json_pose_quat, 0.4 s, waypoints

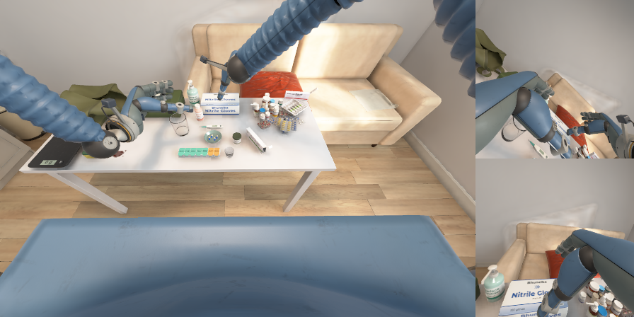R 878 42 184, 44 30 -84, 87 -39 32, 154, tips 26 -17 196, 37 167 198, 7 168 200, -22 169 194. L 675 239 232, 58 -78 -23, -81 -59 -3, 154, tips 26 17 196, 37 -167 199, 7 -168 200, -22 -169 194. Camera 94 2 608, 59 -1 -81, -1 -100 0
{"right": {"position": [0.878, 0.042, 0.184], "rotation": [0.005, 0.784, 0.554, 0.280], "gripper": 0.154, "thumb": [0.026, -0.017, 0.196], "index": [0.037, 0.167, 0.198], "middle": [0.007, 0.168, 0.200], "ring": [-0.022, 0.169, 0.194]}, "left": {"position": [0.675, 0.239, 0.232], "rotation": [0.273, 0.694, -0.364, 0.558], "gripper": 0.154, "thumb": [0.026, 0.017, 0.196], "index": [0.037, -0.167, 0.199], "middle": [0.007, -0.168, 0.200], "ring": [-0.022, -0.169, 0.194]}}

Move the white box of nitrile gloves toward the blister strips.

{"right": {"position": [0.908, 0.098, 0.125], "rotation": [-0.038, 0.698, 0.697, 0.160], "index": [0.037, 0.167, 0.199], "ring": [-0.022, 0.168, 0.194]}, "left": {"rotation": [0.273, 0.693, -0.365, 0.558]}}
